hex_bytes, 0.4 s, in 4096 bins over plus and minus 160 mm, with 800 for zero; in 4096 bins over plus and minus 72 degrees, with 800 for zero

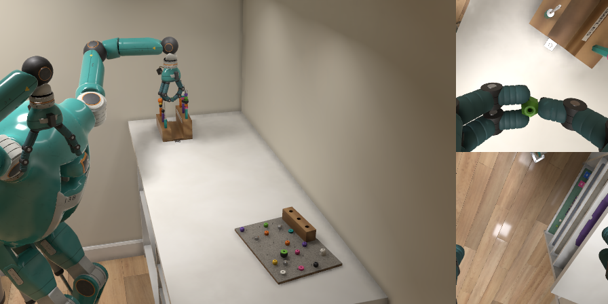R -462 607 1240, -1 100 0, 71 0 70, 126, tips 0 -75 146, 12 74 147, -12 74 147. L -233 763 2110, 1 100 -3, 70 1 71, 5, tips 0 13 129, 12 -10 131, -12 -9 130. Base. Camera 1772, 0 43 90, 100 0 0

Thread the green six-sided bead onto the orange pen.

800800800800800800000800800800800800800800800800B308D37728087EE73BFFF800800800800800800800800800800800800
